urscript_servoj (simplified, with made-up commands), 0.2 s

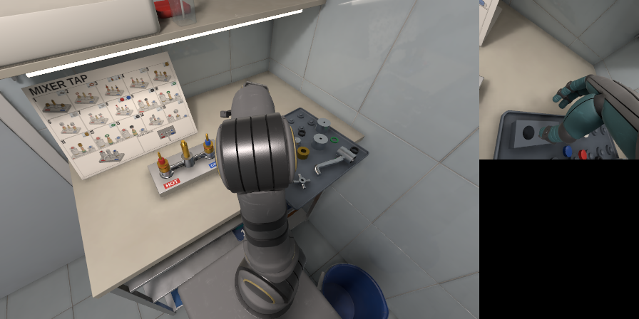R joints -22 11 -57 112 20 25 -12, 465 -223 97, 2 1 -100, 83 -55 1, 42, tips 12 12 105, 20 67 106, 5 67 105. Torso joints 463. Base. Head -34 50. Camera 3 115 591, 53 -36 -76, -56 -83 0
servoj([-0.3888, 0.2002, -0.9877, 1.9468, 0.3517, 0.4423, -0.2131])
rq_move(123)
set_thumb([0.012, 0.012, 0.105])
set_index([0.020, 0.067, 0.106])
set_middle([0.005, 0.067, 0.105])
set_torso([0.463])
set_base([0.000, 0.000, 0.0000])
set_head([-0.6002, 0.8712])

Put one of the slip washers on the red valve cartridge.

servoj([-0.2497, 0.3734, -0.9810, 1.8475, 0.4636, 0.4516, -0.1606])
rq_move(122)
set_index([0.020, 0.067, 0.105])
set_base([0.000, 0.000, -0.0001])
set_head([-0.6024, 0.8718])
